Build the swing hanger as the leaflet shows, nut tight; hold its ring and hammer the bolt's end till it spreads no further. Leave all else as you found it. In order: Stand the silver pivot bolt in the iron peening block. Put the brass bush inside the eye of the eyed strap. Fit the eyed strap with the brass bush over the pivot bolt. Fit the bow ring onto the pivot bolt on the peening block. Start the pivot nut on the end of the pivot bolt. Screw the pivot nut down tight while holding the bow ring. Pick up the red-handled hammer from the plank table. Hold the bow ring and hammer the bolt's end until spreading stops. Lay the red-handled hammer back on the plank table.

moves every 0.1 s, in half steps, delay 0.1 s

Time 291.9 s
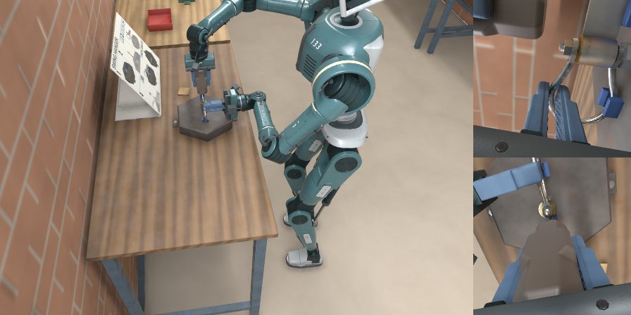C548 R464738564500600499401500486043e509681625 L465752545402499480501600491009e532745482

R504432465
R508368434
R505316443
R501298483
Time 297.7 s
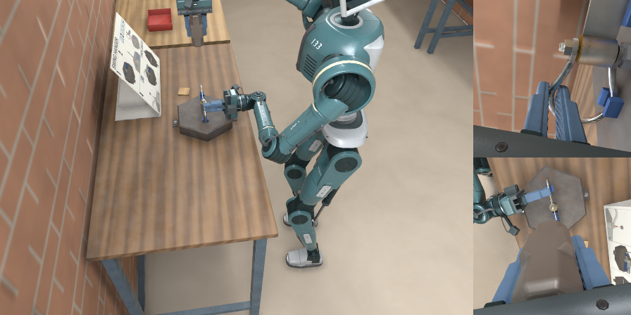C548 R465677555501600496401500486043e512648609 L465752545402499480501600492009e532745482

R500696500e478588549
R503782501502500499510e475626546
R507766500504498500503e479618520
R507690500507498500495e487582494
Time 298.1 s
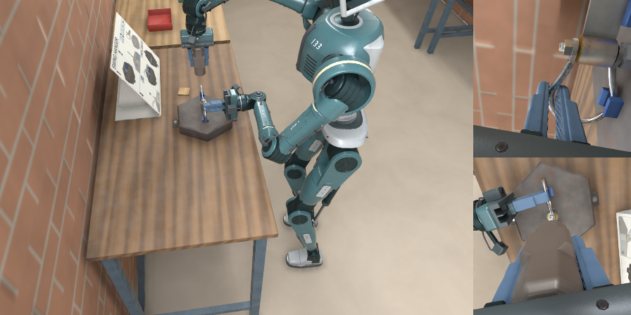C548 R465717555501600496401500486046e508666618 L465752545402499479501600491009e532745482

R507604500
R503538501
hold
R504508502502500499460
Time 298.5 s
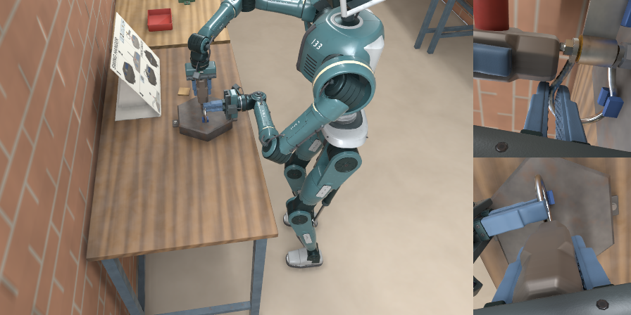C548 R465742554499600499401499486043e507677617 L466752545402499480501600491009e532745482

R504506502502500499490
R504506502501500497490
R502506503501500497490
hold
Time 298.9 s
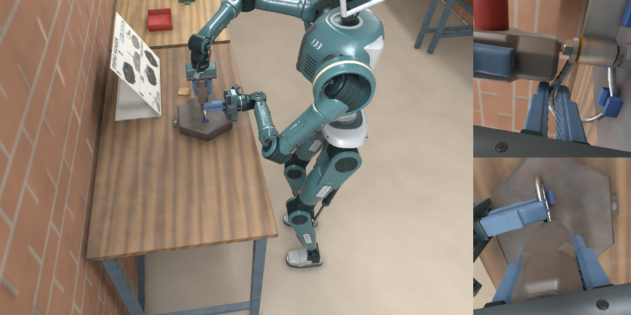C548 R465742555499600499401499486043e507677617 L466752545402499480501600491009e532745482

hold
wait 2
R501464502
R501412502
R496332498496500500500
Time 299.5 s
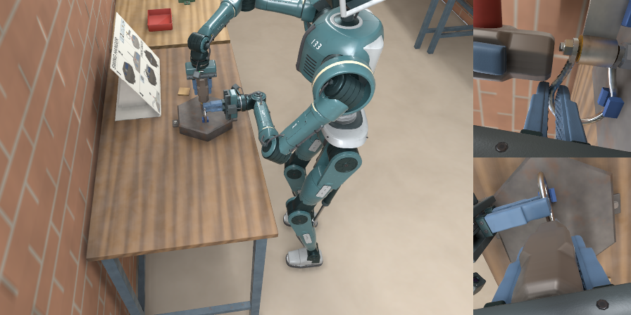C548 R465738555501600499401500486043e507676617 L465752545402499479501600492009e532745482

R498270497493500500500
R496248498
R499266498498500501500
R501334497
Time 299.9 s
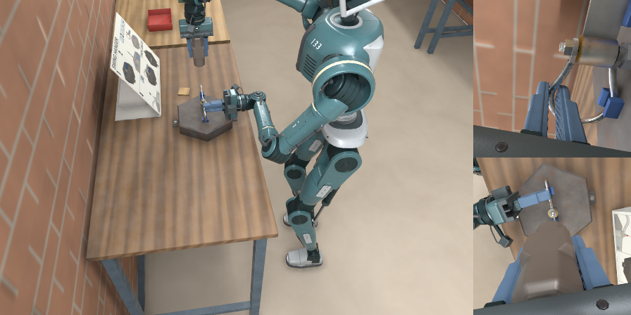C548 R465692555501600495401500486043e510658615 L465752545402499479501600491009e532745482

R502412499500500500500
R500502500
R500580500e493532530
R501694502e481584552
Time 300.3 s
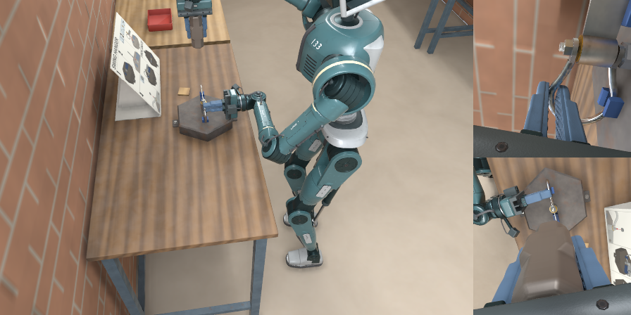C548 R465682554501600495401500485043e512650610 L466752545402499480501600492009e532745482

R503782501502500499510e476626548
R507766500504500500503e479620520
R508692502510500501494e487584494
R508608502e494544490
